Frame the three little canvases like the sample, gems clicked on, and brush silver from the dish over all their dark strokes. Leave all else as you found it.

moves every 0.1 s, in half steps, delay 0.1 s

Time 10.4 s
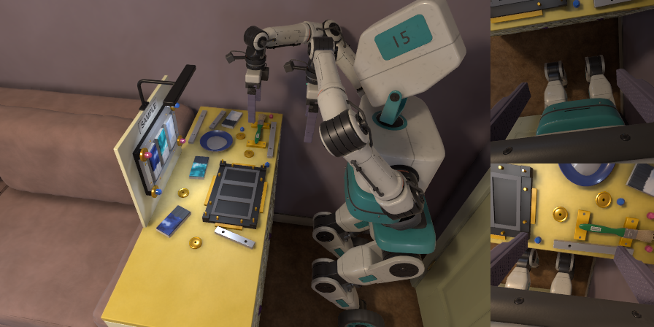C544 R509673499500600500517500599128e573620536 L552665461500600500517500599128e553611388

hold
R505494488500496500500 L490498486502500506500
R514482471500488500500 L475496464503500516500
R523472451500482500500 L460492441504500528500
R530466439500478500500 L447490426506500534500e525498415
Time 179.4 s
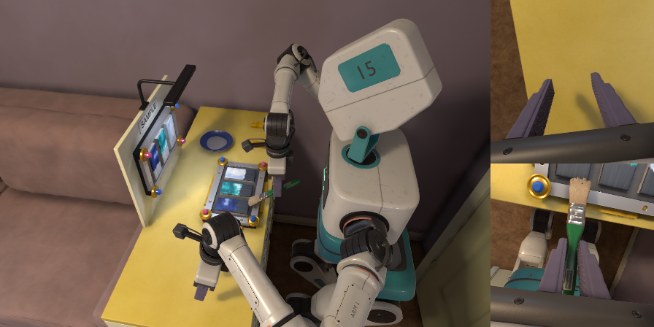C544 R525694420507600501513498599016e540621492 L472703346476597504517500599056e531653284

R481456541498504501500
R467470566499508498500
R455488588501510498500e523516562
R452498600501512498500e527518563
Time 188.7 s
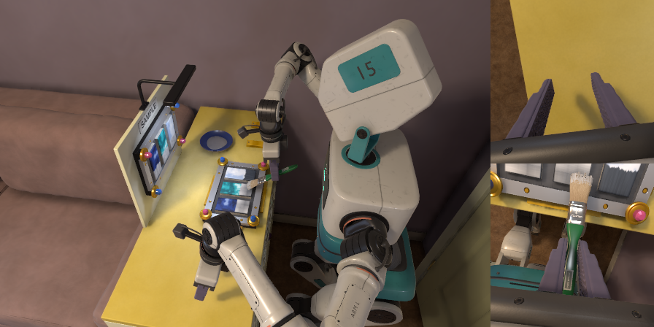C544 R527698438513599502512497599016e544627507 L472703346476597504517500599056e531653284

R515484500498500499500
R500470506496502499500
R480474523496508499500
R462484542498516499500
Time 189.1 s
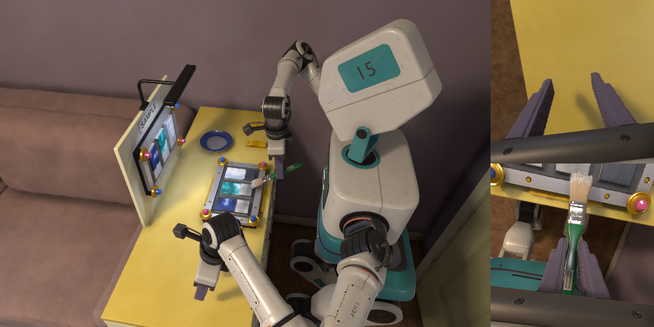C544 R529694439513599499513499599016e546627510 L472703346476597504517500599056e531653284

R446492564499524498500e519514536
R435498576501530498500e521514536
R431500579501532498500
R431500579499530498500
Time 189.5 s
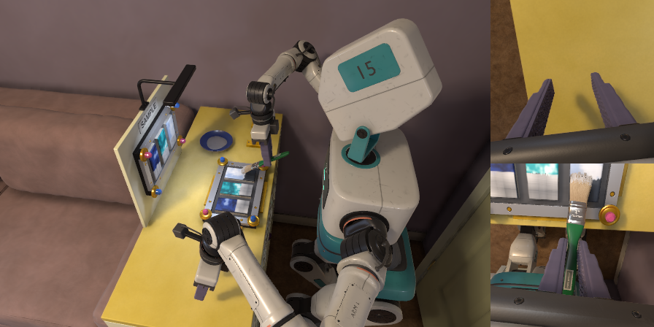C544 R517692453515599495533499594016e550631518 L472703346476597504517500599056e531653284

R432500581500530500500
R434502580502532499500
R431500579501532498500e502510508
R430500579499530498500e496508501
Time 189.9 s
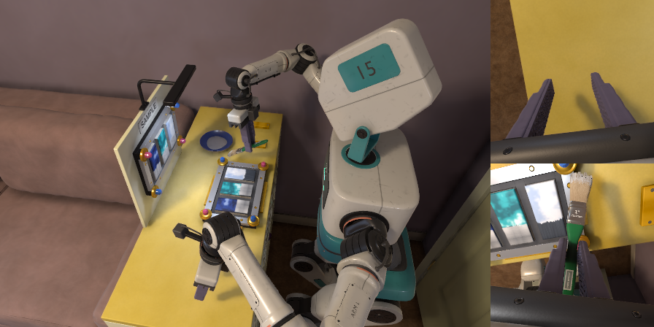C544 R502692471515598491555499584016e551635522 L472703346476597504517500599056e532653284

R431500579500530500500
R435500576500530500500
R445504562500526500500
R459506543500518500500
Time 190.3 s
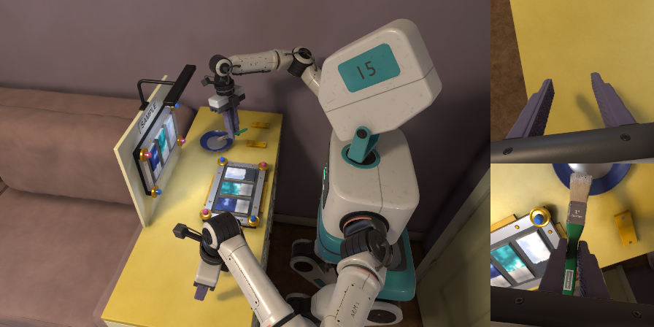C544 R487692489515598486572499569016e548638521 L472703346476597504517500599056e531653284

R478504523502510499500
hold
hold
R499500498
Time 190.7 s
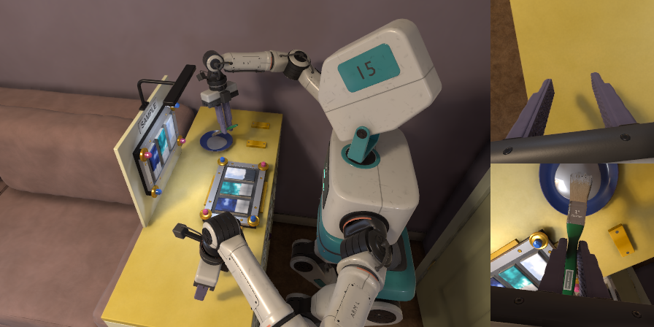C544 R483693493514598486577498564016e546639520 L472703346476597504517500599056e531653284

R500504500
R499526498498500501500
R499546498496500499500
R499542498
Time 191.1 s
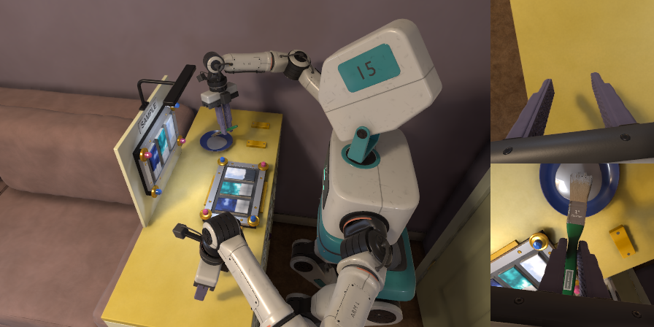C544 R483697493514598485577499564016e546642521 L472703346476597504517500599056e531653284

R501526498
R505512494
R507504494
R508502491
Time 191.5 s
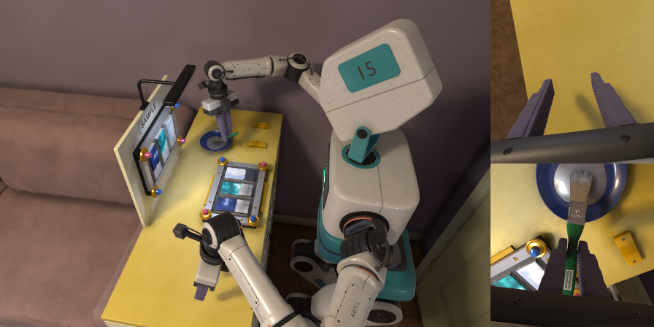C544 R484702492514598484577500564016e547643523 L472703346476597504517500599056e531653284

R509502489
R511502486e502492499
R511496488
R508472491
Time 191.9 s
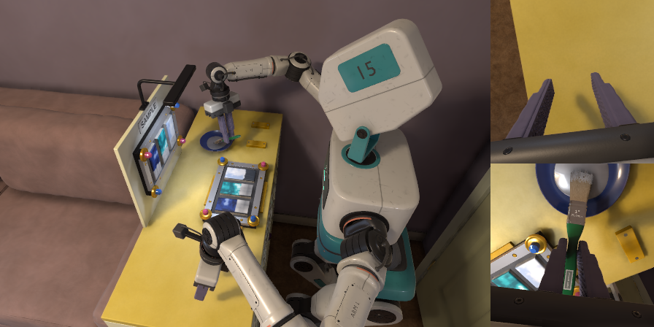C544 R486702490514598484577499564016e548642523 L472703346476597504517500599056e531653284

R506450492499498498500
R520454477500488500500
R538470458500476500500
R557484439498464501500
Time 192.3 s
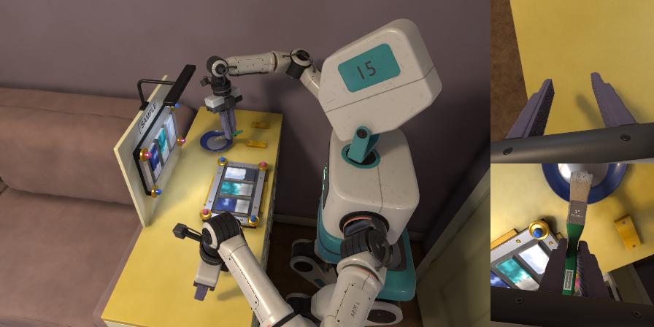C544 R490694486515598485572500569016e549638522 L472703346476597504517500599056e531653284

R570496425498456501500e511486501
R572500420498454501500e507484496
R574500420498452499500e497488490
R574500420498452499500e491488484
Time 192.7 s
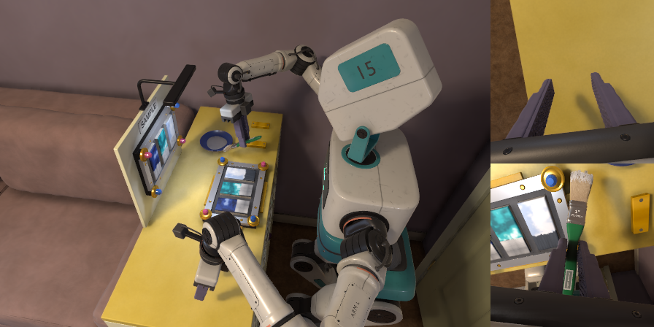C544 R505693469518598490546500589016e551635521 L472703346476597504517500599056e531653284

R573500422498454499500e487486479
R558504435498462499500
R540510453498474499500
R522508475498488499500
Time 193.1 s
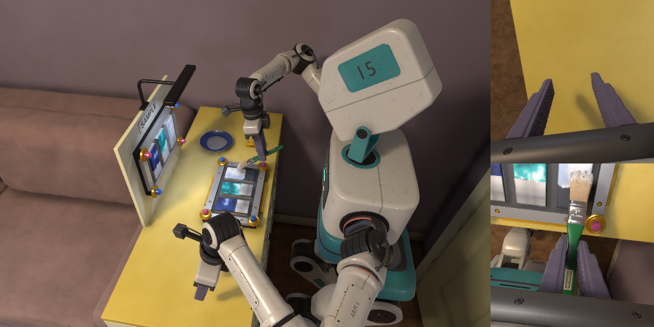C544 R518693454521598496515501599016e548633517 L472703346476597504517500599056e531653284

R506502492498496499500
R500500500
hold
R500502500
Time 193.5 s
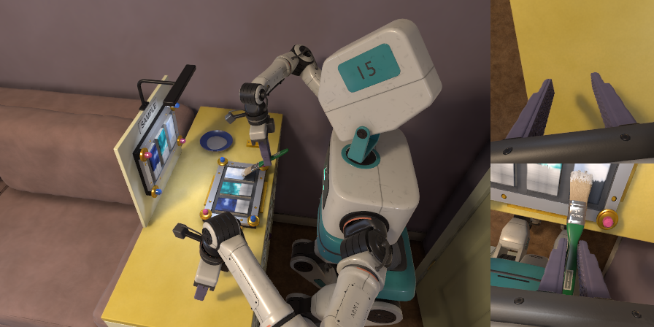C544 R520694452522597495512502599016e547633517 L472703346476597504517500599056e531653284

R502510499501500496500
R506516500500500492500
R518512499
R530506497
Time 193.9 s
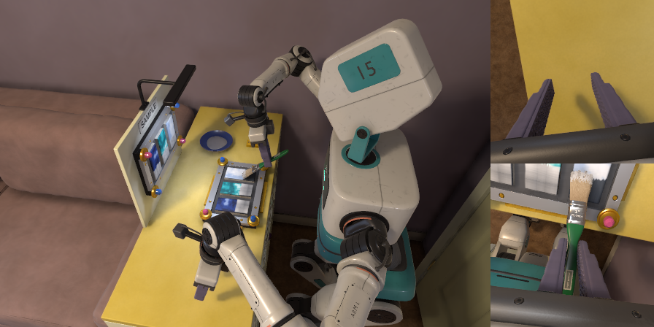C544 R521696451525597495512502599016e546635517 L472703346476597504517500599056e531653284

R534502494
R530502495499500498500
R524502497e509492503
R522500496
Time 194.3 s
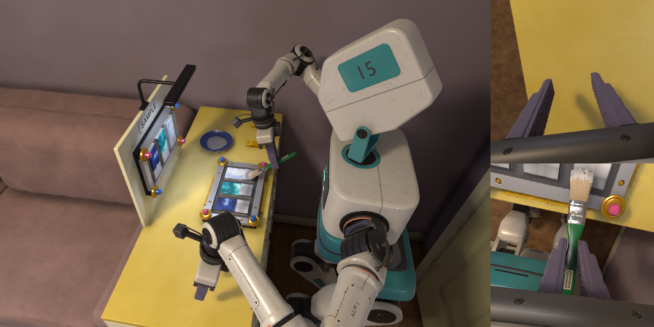C544 R528697450525597495512502599016e549634519 L472703346476597504517500599056e531653284

R520500496
R511500501
R485488519503500497500
R460480535506500498500
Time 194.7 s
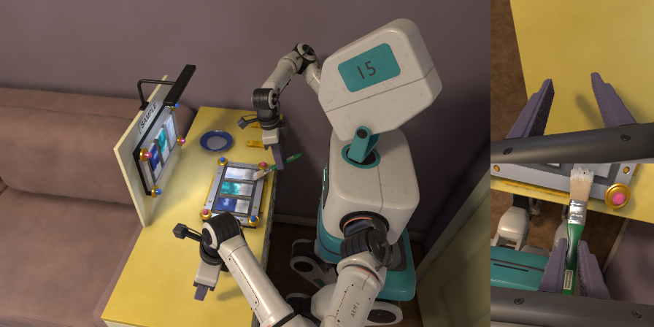C544 R531696451526597495512502599016e550633519 L472703346476597504517500599056e531653284

R454496534506500500500
R466516527508500500500
R497516511
R523506500
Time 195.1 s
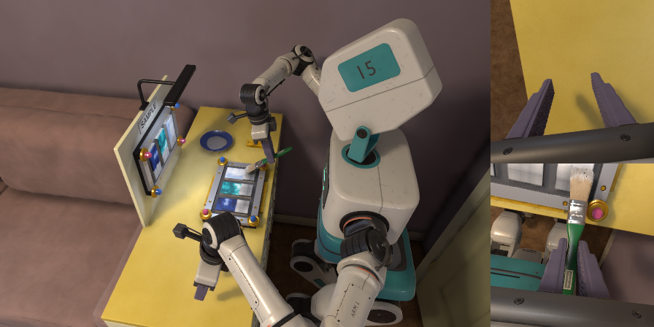C544 R523697457527596500512497599016e548635519 L472703346476597504517500599056e531653284

R532502497e517490508
R530502495e514492506
R526500495
R522500496
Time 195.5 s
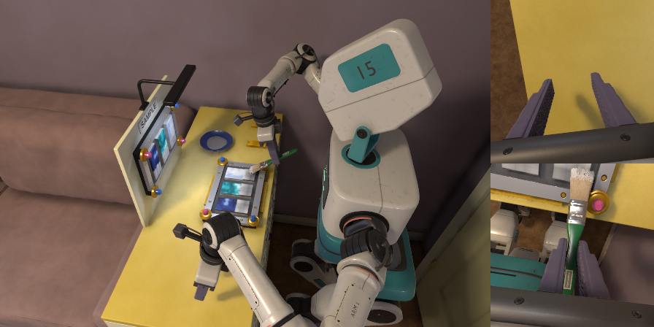C544 R529697456526597500512496599016e551634521 L472703346476597504517500599056e531653284

R518500497
R514498498
R508484500496500499500
R499470498494500500500
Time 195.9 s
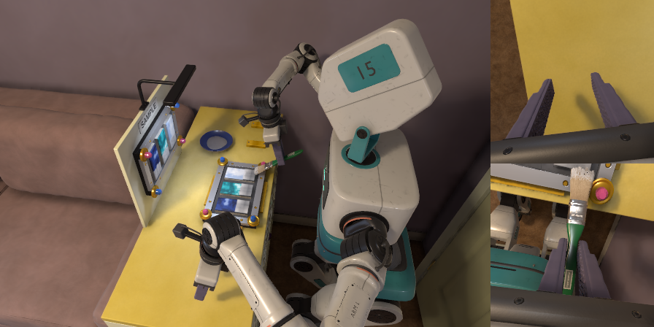C544 R533697456527596500512497599016e552634522 L472703346476597504517500599056e531653284

R489474478
R483486451499500498500e472478460
R477496428499500496500
R470498413497500497500
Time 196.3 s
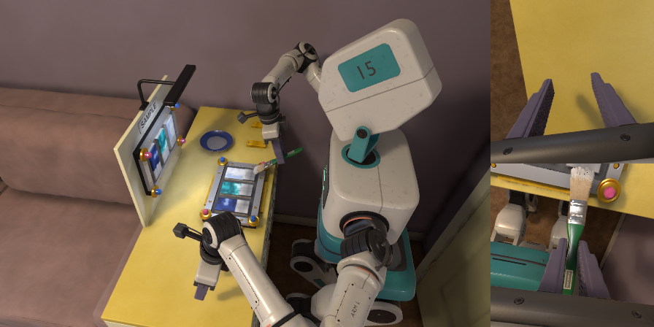C544 R530692449528596498512499599016e547630514 L472703346476597504517500599056e531653284

R468500407
R468500407498500499500e453492420
R468500407497500497500e459494418
R470502411495500497500e464500421
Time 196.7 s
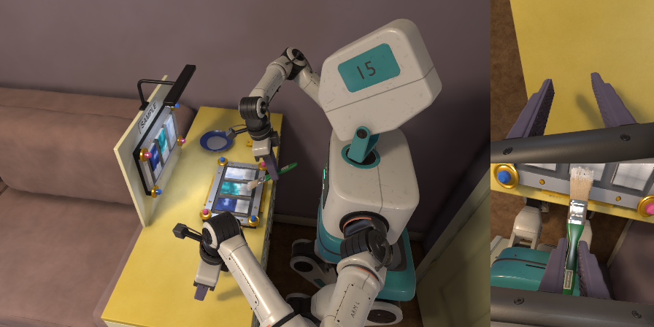C544 R524692431530595497512500599016e537629500 L472703346476597504517500599056e531653284

R477508428
R483512451498500499500
R491508476
R496502493
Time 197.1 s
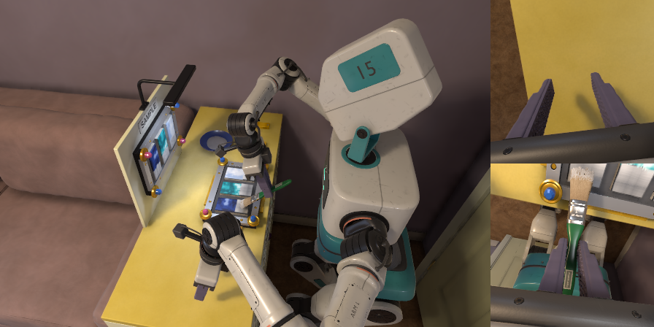C544 R518693414532595495511502599016e530630485 L472703346476597504517500599056e531653284

hold
hold
R501510502499500498500
R504518501501500496500
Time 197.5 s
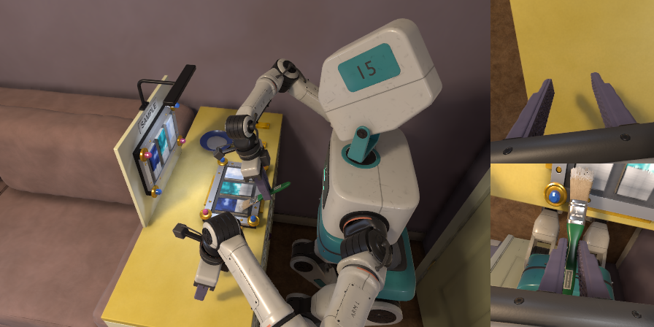C544 R518694414532595494511502599016e530631485 L472703346476597504517500599056e531653284

R515514500
R526504496
R532502495
R527500498499502498500
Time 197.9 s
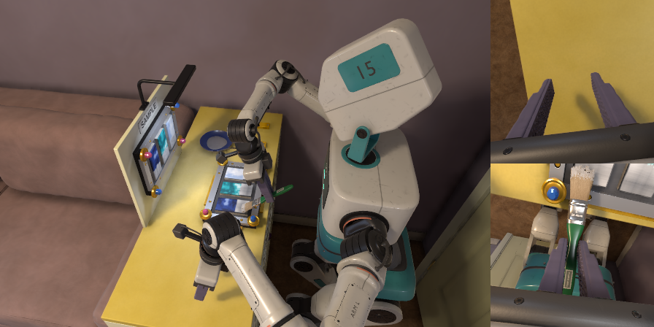C544 R522696413533594495512501599016e530631486 L472703346476597504517500599056e531653284

R503488516501500498500
R481480533506500498500e509490508
R474496533506500498500
R482516522506500500500
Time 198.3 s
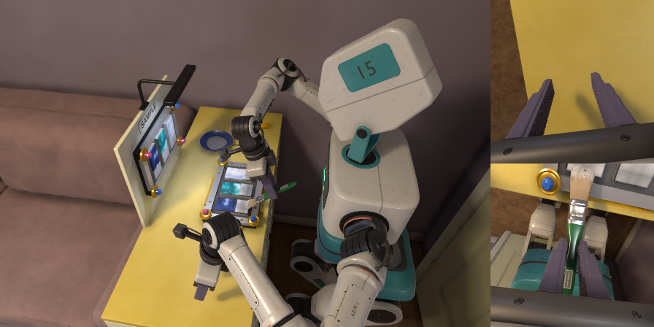C544 R521694418534594497512499599016e531630488 L472703346476597504517500599056e531653284

R503516512
R525506499
R532502495
R525500501
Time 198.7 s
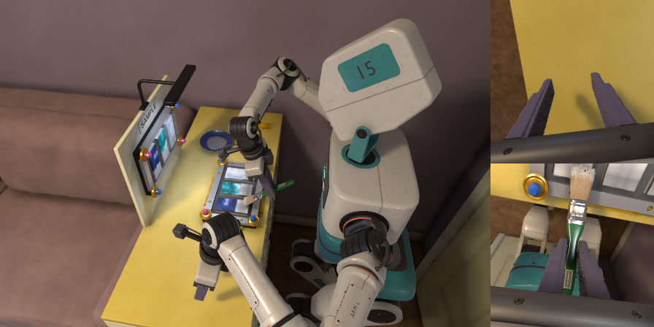C544 R524696419534594499512497599016e531630489 L472703346476597504517500599056e531653284

R505488532498500499500
R485480561496500499500e522500554
R476488561494500500500
R480498546494500500500
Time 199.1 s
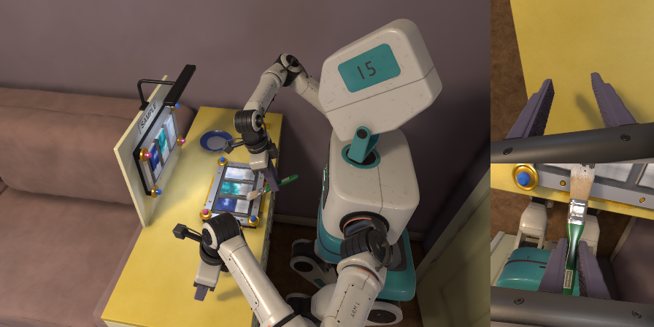C544 R524694428534594496512500599016e535631498 L472703346476597504517500598056e531653284

R488502522
R496502507
hold
hold
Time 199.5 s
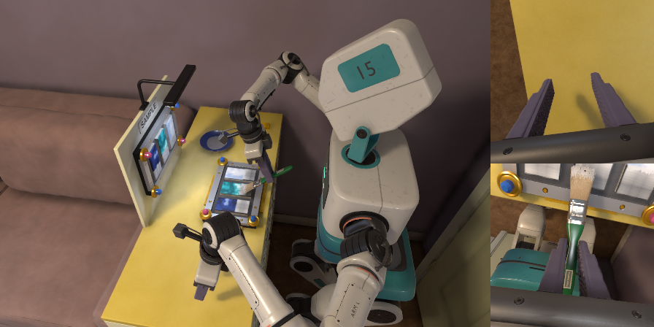C544 R521694432534594494512502599016e536632501 L472703346476597504517500599056e532653284

R500506500498500494500
R502512499499500490500
R514510498
R526504496
